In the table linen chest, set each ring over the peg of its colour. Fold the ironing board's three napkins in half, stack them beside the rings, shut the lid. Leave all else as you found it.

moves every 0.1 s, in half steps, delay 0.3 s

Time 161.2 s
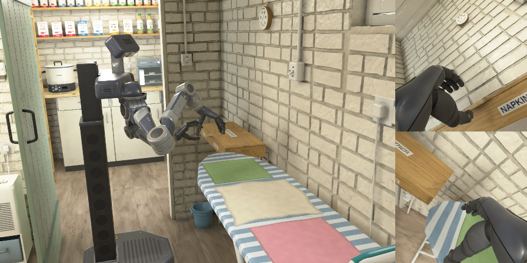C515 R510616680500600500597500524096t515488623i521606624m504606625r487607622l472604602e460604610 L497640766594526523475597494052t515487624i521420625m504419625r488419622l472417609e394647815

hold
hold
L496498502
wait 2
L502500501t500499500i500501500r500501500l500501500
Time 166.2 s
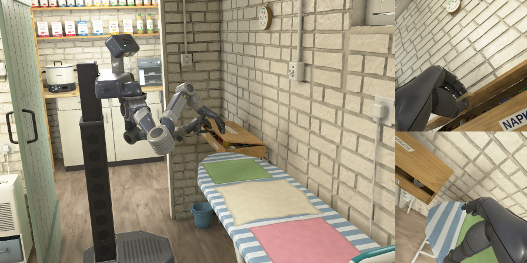C515 R510616680500600500597500524096t515488623i521606624m504606625r487607622l472604602e460604610 L511634768590537522464593491006t515465624i521444625m504444625r488445622l472447609e395652805

L510466504496500510500
L510468504497500508500
L505482503
L501494503
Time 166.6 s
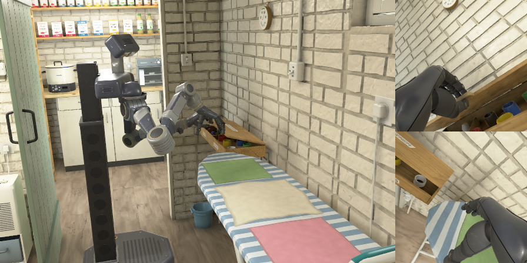C515 R510616680500600500597500524096t515488623i521606624m504606625r487607622l472604602e460604610 L513627769587545521457590490005t515465624i520444625m504444625r488445622l472447609e395655797

hold
hold
hold
Le506500506
Li500505498m501505497r500502499e511496521
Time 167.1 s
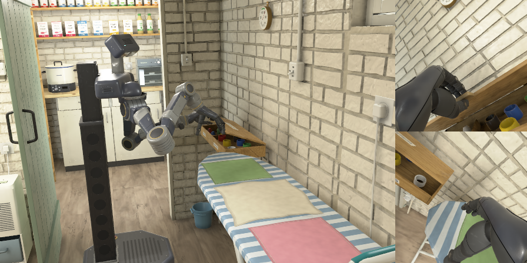C515 R510616680500600500597500524096t515488623i521606624m504606625r487607622l472604602e460604610 L515624769586547521454588489005t515464624i520444625m504444626r488444622l472447609e395657789

L499496502e514496523
L505482503498500503500e519502493
L510468506497498508500e531502484
L516460508498498511500e564488526
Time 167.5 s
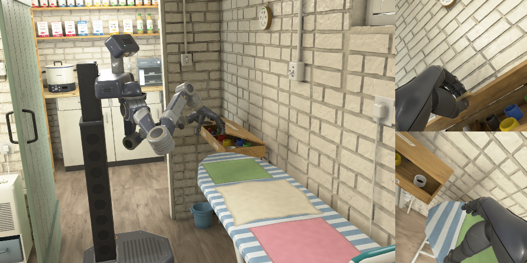C515 R510616679500600500597500524096t515488623i521606624m504606625r487607622l472604602e460604610 L515624769586547521454588489005t515464624i521444625m504444625r487444622l472447609e396657791

L522450509497500512500e595474559
L530446512494500513500
L535444512496500514500
L539446513496498514500
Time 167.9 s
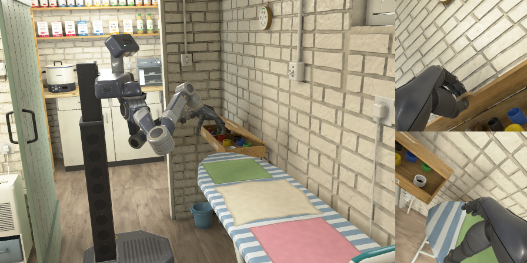C515 R510616679500600500597500524096t515488623i521606624m504606625r487607622l472604602e460604610 L518617770582553521448585488005t515464624i521444625m505444625r487444622l472447609e404656793

L542448512496498514500
L544452513495500516500
L545456514495500516500
L550460515498500515500
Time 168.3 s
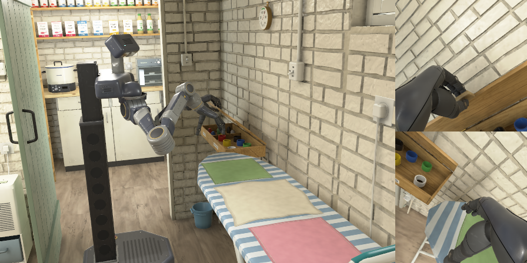C515 R510616680500600500597500524096t515488623i521606624m504606625r487607622l472604602e460604610 L526606772576563519439578485005t515464624i521444625m505444625r487444622l472447609e428645805

L553462514498500515500e559438508
L553466514496500514500e551438506
L554470515496498514500e545442500
L556474516496498514500
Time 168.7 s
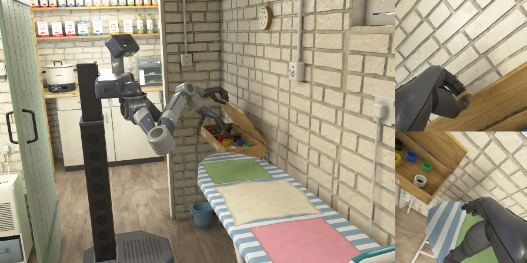C515 R510616680500600500597500524096t515488623i521606624m504606625r487607622l472604602e460604610 L537597774567572517430569484005t515463624i521444625m505444625r487443622l472447609e445632808

L559478515496500514500
L556484516496500514500t502488496m500507497r501505498
L554488515497500512500
L548492514496498510500
